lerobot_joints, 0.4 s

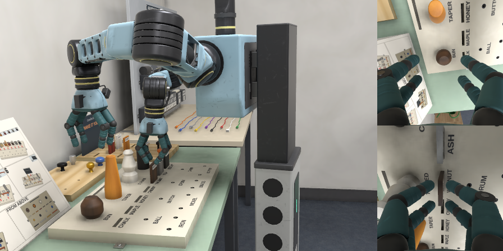R joints 77 -6 -96 106 -108 91 103, 260 117 901, 8 0 -100, -98 -16 -8, 16, tips 19 -16 131, 19 16 131, -19 16 131, -19 -16 131. L joints 48 109 -44 137 -77 85 -147, 303 362 1013, 0 0 -100, -100 0 0, 60, tips 18 38 131, 19 -38 131, -19 -38 131, -19 38 131. Torso joints 707. Base. Camera -294 1181 1238, 37 -91 -19, -93 -37 -4
{"right_j1.pos": 76.6, "right_j2.pos": -6.3, "right_j3.pos": -95.6, "right_j4.pos": 105.5, "right_j5.pos": -108.4, "right_j6.pos": 91.2, "right_j7.pos": 103.1, "right_grip.pos": 14, "right_thumb_x.pos": 18.9, "right_thumb_y.pos": -15.8, "right_thumb_z.pos": 131.1, "right_index_x.pos": 18.6, "right_index_y.pos": 16.4, "right_index_z.pos": 130.9, "right_middle_x.pos": -18.6, "right_middle_y.pos": 16.1, "right_middle_z.pos": 130.8, "right_ring_x.pos": -18.6, "right_ring_y.pos": -15.9, "right_ring_z.pos": 130.9, "left_j1.pos": 48.5, "left_j2.pos": 108.8, "left_j3.pos": -44.4, "left_j4.pos": 137.1, "left_j5.pos": -77.3, "left_j6.pos": 84.9, "left_j7.pos": -146.9, "left_grip.pos": 54, "left_thumb_x.pos": 18.4, "left_thumb_y.pos": 38.1, "left_thumb_z.pos": 131.1, "left_index_x.pos": 18.6, "left_index_y.pos": -38.2, "left_index_z.pos": 130.8, "left_middle_x.pos": -18.6, "left_middle_y.pos": -38.2, "left_middle_z.pos": 130.9, "left_ring_x.pos": -18.6, "left_ring_y.pos": 37.9, "left_ring_z.pos": 130.7, "t1.pos": 706.6, "forward.pos": 0.0, "left.pos": 0.0, "turn_left.pos": 0.0}

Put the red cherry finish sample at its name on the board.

{"right_j1.pos": 78.8, "right_j2.pos": 10.0, "right_j3.pos": -92.7, "right_j4.pos": 120.6, "right_j5.pos": -106.0, "right_j6.pos": 92.8, "right_j7.pos": 103.0, "right_grip.pos": 14, "right_thumb_x.pos": 18.9, "right_thumb_y.pos": -15.7, "right_thumb_z.pos": 130.5, "right_index_x.pos": 18.6, "right_index_y.pos": 16.6, "right_index_z.pos": 130.8, "right_middle_x.pos": -18.6, "right_middle_y.pos": 17.0, "right_middle_z.pos": 131.0, "right_ring_x.pos": -18.6, "right_ring_y.pos": -16.4, "right_ring_z.pos": 131.0, "left_j1.pos": 48.5, "left_j2.pos": 108.7, "left_j3.pos": -44.3, "left_j4.pos": 137.2, "left_j5.pos": -77.3, "left_j6.pos": 84.9, "left_j7.pos": -146.8, "left_grip.pos": 54, "left_thumb_x.pos": 18.3, "left_thumb_y.pos": 38.1, "left_thumb_z.pos": 131.0, "left_index_x.pos": 18.6, "left_index_y.pos": -38.8, "left_index_z.pos": 130.8, "left_middle_x.pos": -18.6, "left_middle_y.pos": -38.4, "left_middle_z.pos": 130.9, "left_ring_x.pos": -18.6, "left_ring_y.pos": 38.2, "left_ring_z.pos": 130.7, "t1.pos": 706.6, "forward.pos": -0.1, "left.pos": 0.1, "turn_left.pos": 0.0}
